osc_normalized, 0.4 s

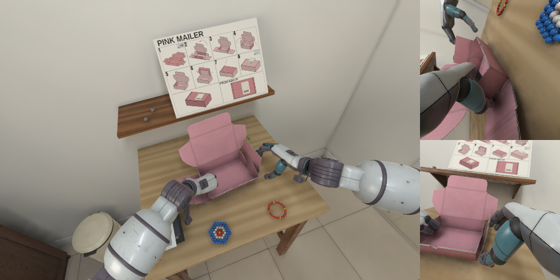R 704 -190 877, 36 44 -82, 93 -9 36, 80, tips 21 8 153, 30 108 155, 6 108 154. L 763 74 803, 61 4 -79, -8 100 -1, 0, tips 17 -47 152, 25 -63 154, 6 -65 154. Base. Camera 293 122 1551, 68 -16 -71, -33 -94 -11

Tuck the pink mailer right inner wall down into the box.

[0.028, 0.206, -0.030, -0.081, -0.255, 0.204, -0.35, 0.000, 0.000, 0.000, 0.000, 0.000, 0.000, 0.000, 0.000, 0.000, 0.000, 0.000, 0.000, 0.000, 0.000, 0.000, 1.00, 0.000, 0.000, 0.000, 0.000, 0.000, 0.000, 0.000, 0.000, 0.000, 0.000, 0.000, 0.000]
